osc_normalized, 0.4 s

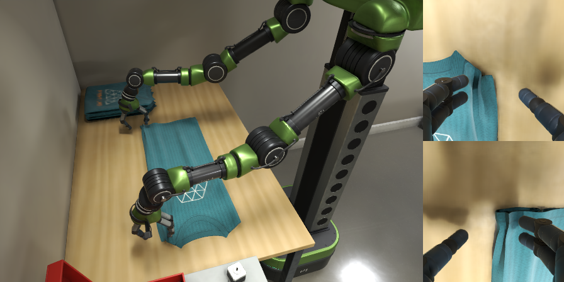R 754 -316 865, -19 0 -98, -97 -14 19, 63, tips 0 -41 145, 12 39 147, -12 39 147. L 749 304 865, -19 -1 -98, 97 -13 -19, 63, tips 0 41 146, 12 -39 147, -12 -39 146. Base. Camera 742 881 1716, -22 -74 -64, -96 28 1

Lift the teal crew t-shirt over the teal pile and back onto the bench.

[0.002, 0.001, 0.106, 0.001, -0.082, 0.000, 0.00, 0.000, 0.000, 0.000, 0.000, 0.000, 0.000, 0.000, 0.000, 0.000, 0.002, -0.001, 0.104, 0.005, -0.080, 0.000, 0.00, 0.000, 0.000, 0.000, 0.000, 0.000, 0.000, 0.000, 0.000, 0.000, 0.000, 0.000, 0.000]
